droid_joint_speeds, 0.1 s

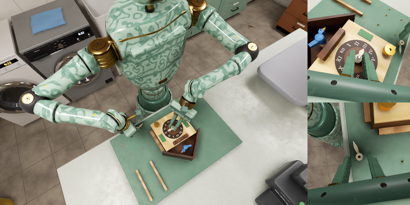R joints 97 82 -108 134 -109 74 -69, 317 -270 61, -3 34 -94, 99 12 1, 36. L joints 86 17 -95 109 -139 53 18, 426 -118 95, 23 -66 -71, -94 -33 0, 16. Torso joints 337. Base. Camera 616 -284 808, -43 19 -88, 52 85 -7

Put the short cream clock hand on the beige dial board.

[0.00, 0.00, 0.00, -0.01, 0.00, 0.00, -0.01, 0.67, -0.02, 0.00, -0.01, -0.02, -0.01, -0.01, 0.00, 1.00, 0.000, 0.000, 0.000, 0.00]
